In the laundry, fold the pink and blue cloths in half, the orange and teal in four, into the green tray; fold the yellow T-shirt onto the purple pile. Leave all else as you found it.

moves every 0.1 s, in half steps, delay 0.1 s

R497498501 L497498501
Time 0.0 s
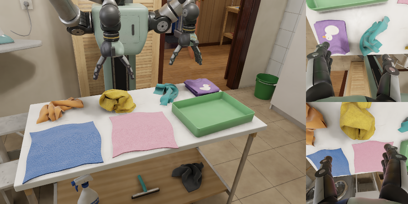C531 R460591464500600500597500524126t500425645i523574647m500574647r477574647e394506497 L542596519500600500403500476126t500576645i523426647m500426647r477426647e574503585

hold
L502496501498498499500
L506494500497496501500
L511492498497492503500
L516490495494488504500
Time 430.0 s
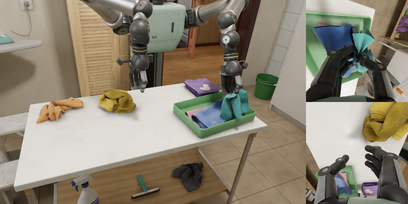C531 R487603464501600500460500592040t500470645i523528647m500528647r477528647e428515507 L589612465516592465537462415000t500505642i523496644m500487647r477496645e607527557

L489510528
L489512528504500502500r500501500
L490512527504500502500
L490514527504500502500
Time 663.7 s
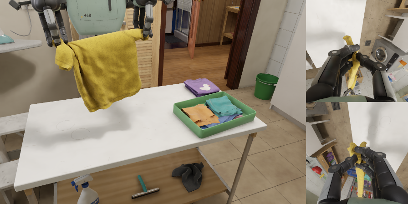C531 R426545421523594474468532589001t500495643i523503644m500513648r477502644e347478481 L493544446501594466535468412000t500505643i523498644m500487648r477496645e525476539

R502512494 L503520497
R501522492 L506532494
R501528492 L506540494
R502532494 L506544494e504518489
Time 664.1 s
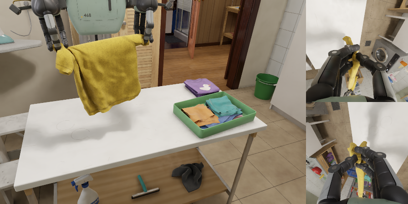C531 R426549420522594474468532589001t500495643i523503644m500513648r477502644e348480479 L494550445501594466535468412000t500505643i523498644m500487648r477496645e526479537

R502532494 L506544495
R499532497 L503540499
R500532500 L502540501
R500534500 L502540501
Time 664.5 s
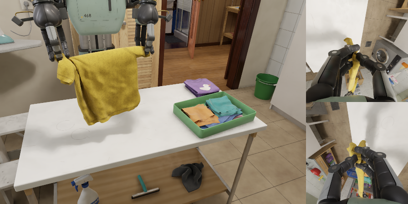C531 R426556418522594474468532589001t500495643i523503644m500513648r477502644e348483477 L494559444500594466535468412000t500505643i523498644m500487648r477496645e527482535

R499536502 L504540501
R499536502 L502540501
R499536502 L501540503
R498536506498500499500e499514491 L501538504498500499500
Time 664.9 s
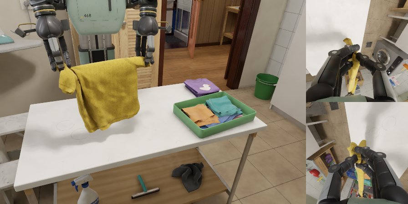C531 R427565417522594474468532589001t500495643i523503644m500513648r477502644e348487475 L494569443500594466535468412000t500505643i523498644m500487648r477496645e529487533

R497538510e494514494 L500538506496500499500
R494540513497500497500e490520493 L499538510496500499500
R493540517497500497500 L498536514496500501500
R494538519497500497500 L496534513496500501500
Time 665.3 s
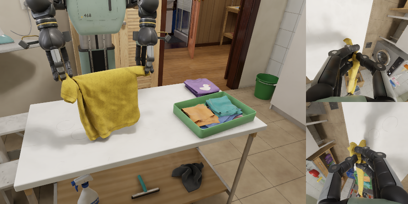C531 R426574419524593473469534589001t500495643i523503644m500513648r477502644e345491474 L494578444501593464535466413000t500505643i523498644m500487648r477496645e531491532

R493536521497500497500 L497534516
R491534522 L494532519496500499500
R490532526497500497500 L493528523494500500500
R490532532497500497500 L491528529
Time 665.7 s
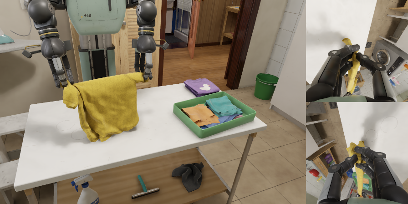C531 R424582423525592471469536588001t500495643i523503644m500513648r477502644e341495473 L493585447501592461535463414000t500505643i523498644m500487648r477496645e534495532

R487530534497500497500 L490528530496500501500e511510506
R488528532 L490526530
R487530534496500499500 L492526533496500499500
R488528532 L490526530
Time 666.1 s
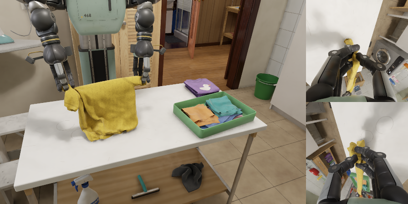C531 R422589430527591468470539587001t500495643i523503644m500513648r477502644e336499473 L491592454501591459535461415000t500505643i523498644m500487648r477496645e537497534

R488528532e489510501 L490528530
R488526532 L490526530
R489526534e486524498 L490526532
R487526536e482534496 L490524532
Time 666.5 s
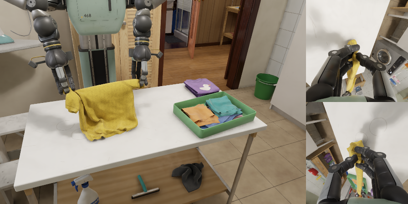C531 R419596436527591468470540587001t500495643i523503644m500513648r477502644e333502474 L488598460501591458535460415000t500505643i523498644m500487648r477496645e539500534

R487526534 L490524532
R487524534500500500500 L490524532
R487524536 L490524532
R487524536 L489524534
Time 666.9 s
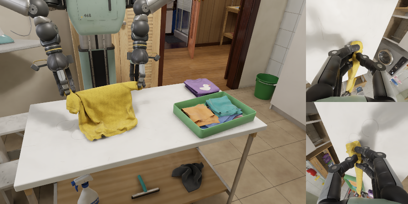C531 R417602444528590468470540587001t500495643i523503644m500513648r477502644e329507473 L486604467501591458535460415000t500505643i523498644m500487648r477496645e540503534

R487524534 L489524534
R489524534 L490522532
R488524536 L488522532e496508492
R487524536e489522501 L489524534
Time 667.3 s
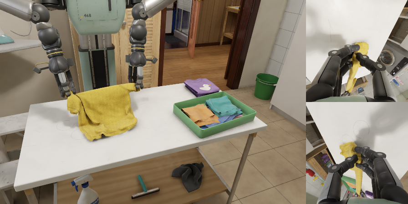C531 R414607451527591468470540587001t500495643i523503644m500513648r477502644e327511474 L483609474500591458535460415000t500505643i523498644m500487648r477496645e541506534

R487524536e487534500 L489524534
R487524536 L487524534
R487524534 L487522534
R487524536 L489522534
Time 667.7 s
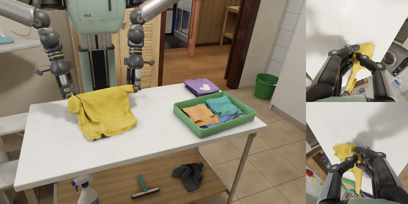C531 R411613458527591468470540587001t500495643i523503644m500513648r477502644e325517474 L480614481500591458535460415000t500505643i523498644m500487648r477496645e540508532

R488522536 L489522534
R489522534 L489522534
R488524536 L490524532
R487524536502500501500e486538504 L490522532
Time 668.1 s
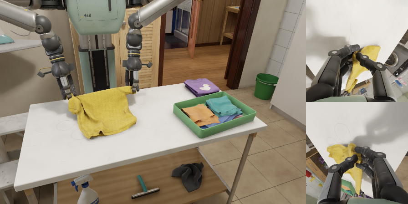C531 R408619466527591468470540587001t500495643i523503644m500513648r477502644e323521474 L478620488500591458535460415000t500505643i523498644m500487648r477496645e539512530

R487524534e487536508 L490522532
R487524534502500501500 L490522532503500499500
R487524534503500503500 L490522532504500499500
R487526536 L488522530506500500500e486512485
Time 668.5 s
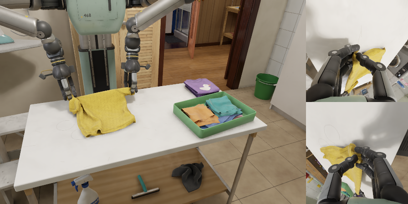C531 R406625473527591469470538587001t500495643i523503644m500513648r477502644e321527475 L475625495501591459535461415000t500505643i523498644m500487648r477496645e538516527

R490524532503500503500 L491522529e486512485
R492518527503500503500 L492518525504500501500
R494512519e498516499 L494512519
R496506513
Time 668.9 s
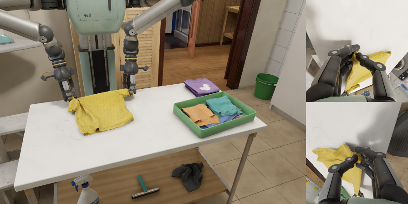C531 R404629478525592471469536588000t500495643i523503644m500513648r477502644e322530475 L474629500500592462535464413000t500505643i523498644m500487648r477496645e535519524

L498500506
hold
L501498503
R502500501
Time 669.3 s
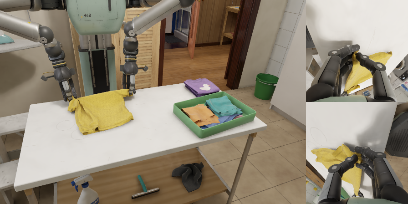C531 R403630480525592471469536588000t500495643i523503644m500513648r477502644e321532475 L473630501500593462535465413000t500505643i523498644m500487648r477496645e535520524

R502500501501500503500 L501498503503500499500
R499498502503500503500 L499498502504500499500
R499498502506500502500t500505497i500502500m500490496r500502501 L500498500506500502500t500495498i500498501m500509497r500500499
R500498500507500504500t500499500i500504501m500493497r500505502 L502498501506500502500t500501500i500496501m500506498r500497501
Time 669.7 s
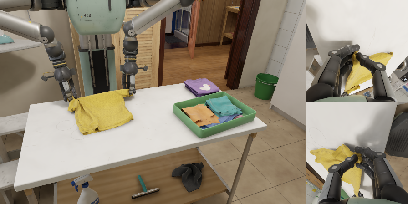C531 R403630479524593473469534589001t500495643i523503644m500513648r477502644e322531474 L473630501500594465535467412000t500505643i523498644m500487648r477496645e534519524

R500498500507500504500t500491501i500509502m500499498r500510503 L501498503508500502500t500509502i500490502m500500499r500492502
R499498502505500504500t500494501i500505502m500496498r500506502 L502498501508500502500t500506502i500495502m500504499r500496502
R499498502507500504500t500491501i500507501m500500498r500507501 L502498501508500502500t500509501i500494501m500500498r500494501
R502498501507498504500t500495501i500503501m500499499r500503501 L501498503508500502500t500504500i500498500m500501499r500498500
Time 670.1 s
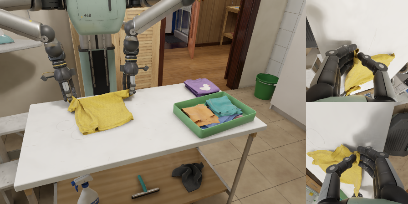C531 R403630479521595477468529590005t500490644i523509646m500512647r477509646e324530473 L473630500499595469535471411004t500510645i523491646m500488647r477490647e535518525

R502498501507498504500t500495500i500505500m500504499r500506500 L501498503508500502500t500505500i500495500m500496500r500496500
R499498502507500504500t500498500i500502500m500502500r500503500 L502498501508500502500t500501500i500498500m500498500r500499500
R500498500507500504500t500496500i500505500m500506501r500505500 L500498500508500502500t500504500i500495500m500495500r500496500
R500496500505500504500t500498500i500502500m500503501r500502500 L499498502508500502500t500501500i500498500m500498500r500498500
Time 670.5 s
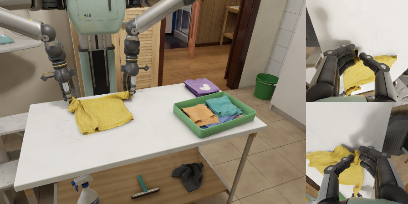C531 R403630479518597483467522592012t500484645i523514646m500513646r477514646e326529472 L474630501497597476536478409011t500515645i523487647m500487647r477487647e537518526

R500496500503500503500t500495500i500505500m500505500r500505500 L501496503t500504500i500495500m500495500r500495500
R498494499504500501500t500498500i500502500m500502500r500502500 L504494501504500499500t500502500i500499500m500499500r500499500
R496486499t500496500i500504500m500504500r500504500 L508486502t500505500i500496500m500496500r500496500
R492478498t500498500i500502500m500502500r500502500 L510478503t500502500i500499500m500499500r500499500
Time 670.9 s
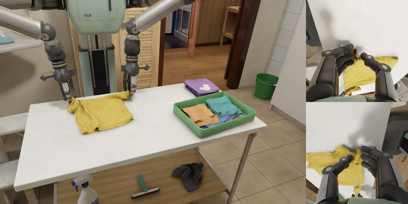C531 R402629479517598487466518592020t500480645i523518647m500518646r477518646e326528472 L474629500497598480536482408017t500518645i523483647m500483646r477483647e537517526

R491470495t500495500i500505500m500505500r500505500 L513468504t500504500i500496500m500496500r500496500
R490466493t500498500i500501500m500502500r500501500 L516466503t500501500i500499500m500498500r500499500
R492470493t500496500i500504500m500504500r500504500 L513470504t500504500i500496500m500495500r500496500
R493476496t500493500i500506500m500506500r500506500 L510478503t500507500i500493500m500493500r500493500e508482513
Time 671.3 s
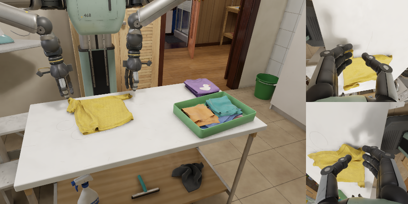C531 R400623477517598487467519592027t500477645i523521647m500522646r477521646e323525474 L477623501497598480536482408023t500521645i523480647m500480647r477481647e539513530

Rt500491500i500509500m500509500r500509500 L504488501t500510500i500490500m500490500r500490500e503486505
Rm500507500 Lt500509500i500491500r500491500
hold
hold
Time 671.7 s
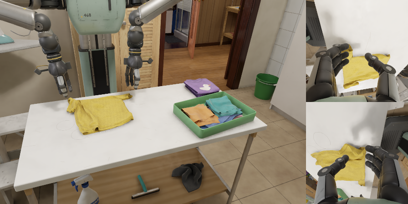C531 R400621477517598487466518592043t500469645i523529647m500530647r477529647e321523475 L478621501497598480536482408042t500530645i523471647m500471647r477471647e540510532

R507490490501498504500i500501500m500501500r500501500 L501490490502500501500
R517480474502498507500t500498500i500501500m500501500r500501500 L503480476504498499500t500501500i500499500m500499500
R527474456503498509500t500497500i500502500m500502500r500503500 L505474459508498496500t500503500i500498500m500497500r500498500
R535472444503498509500t500498500r500502500e558468475 L504470449510498495500t500501500i500499500m500498500r500499500
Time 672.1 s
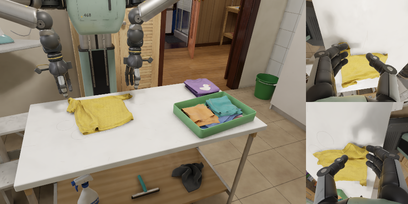C531 R402619473514598488465516592046t500467645i523531647m500531647r477531647e324521474 L478618497498598482536484408045t500532645i523469647m500469647r477469647e540508531

R536474438503498511500t500497500i500504500m500503500r500503500 L505472445510496495500t500504500i500497500m500496500r500496500
R536478438503498511500t500499500i500502500m500502500r500501500 L505478445510496495500t500501500i500499500m500499500r500499500
R540486439503496509500t500496500i500503500m500504500r500503500 L504486442509498497500t500504500i500496500m500497500r500496500
R540492439504496508500t500498500i500501500m500502500r500502500 L506494443509496499500t500502500i500499500m500499500r500499500e465498472
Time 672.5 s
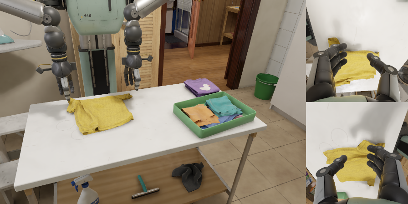C531 R410614459506599491462510592050t500465645i523534647m500533647r477533647e337515468 L479613484502599490538490408050t500535645i523467647m500467647r477467647e533505527

R538500441505498506500t500497500i500503500m500503500r500503500 L506500443506496500500t500504500i500497500m500497500r500497500
R540502439503496503500i500502500m500501500 L506502441504496501500t500501500i500499500m500499500r500499500
R542506442504496501500t500497500i500503500m500502500r500503500 L506506443503496503500t500503500i500497500m500497500r500497500
R542510442504496501500t500498500i500501500r500501500 L506510443503498503500t500501500i500498500m500498500r500499500
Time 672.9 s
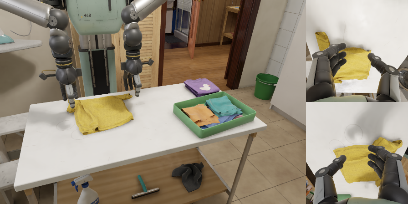C531 R419614445502600495459505591055t500463645i523536647m500536647r477536646e350515464 L481614471502600495541495409055t500537645i523465647m500465647r477465647e526505521

R544516441503496503500t500497500i500502500m500503500r500502500e573506490 L504514440504498501500t500503500i500497500m500497500r500497500
R541520444503498503500t500498500m500502500 L504518442504496501500t500502500i500499500m500499500r500499500
R534516454502498501500t500498500i500502500m500502500r500502500 L504518455504496501500t500503500i500498500m500498500r500498500
R524512470502498501500 L503514470t500502500r500498500
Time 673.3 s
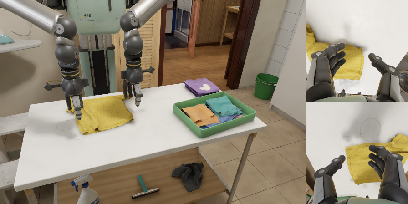C531 R428618432500600499457501590060t500460645i523538647m500538646r477538646e365517462 L481617458501600499543499410059t500539645i523463647m500463646r477463647e519510515

R513506485 L500506485
L501500498499500502500
hold
hold
